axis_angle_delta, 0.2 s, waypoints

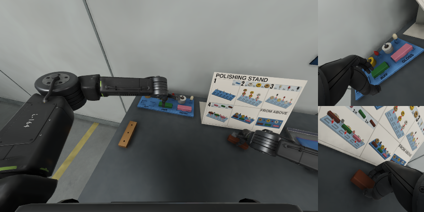R 364 -413 29, 0 0 -100, 78 -62 0, 25, tips 12 20 104, 20 57 105, 5 57 106, -8 36 47, -18 35 43. L 544 -32 129, 0 0 -100, -98 20 0, 42, tips 13 -12 105, 19 -66 105, 5 -66 106, -9 -34 55, -18 -33 50. Base. Head 0 48. Camera 132 -3 558, 67 0 -74, 0 -100 0

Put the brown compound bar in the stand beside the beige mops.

right position: 0.7 1.5 3.4; rotation: 0.04 0.04 1.00 1.5; gripper: 1.0; thumb: 0.2 2.0 -0.6; index: -0.1 -1.1 -0.3; middle: 0.0 -1.0 -0.3; ring: 0.0 0.0 0.0; little: 0.1 -0.1 0.1
left position: -1.8 5.8 0.9; rotation: 0.13 0.72 0.68 0.7; gripper: 4.2; thumb: 0.0 0.0 0.0; index: 0.0 0.0 0.0; little: 0.0 0.0 0.0
base: 0.0 0.0 0.0
